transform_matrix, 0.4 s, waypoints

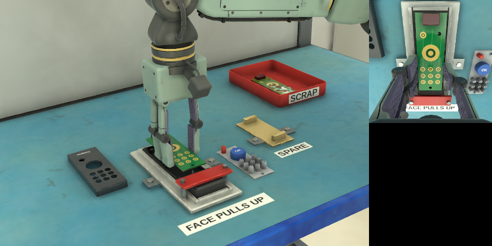R 685 226 928, 0 0 -100, -8 -100 0, 41. Camera 65 623 1319, 75 -50 -43, -57 -82 -5
matrix: 0.997 -0.079 0.003 0.685 -0.079 -0.997 -0.002 0.226 0.003 0.002 -1.000 0.928; gripper: 0.041

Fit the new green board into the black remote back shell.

matrix: 0.997 -0.074 -0.001 0.684 -0.074 -0.997 0.003 0.227 -0.001 -0.003 -1.000 0.926; gripper: 0.036
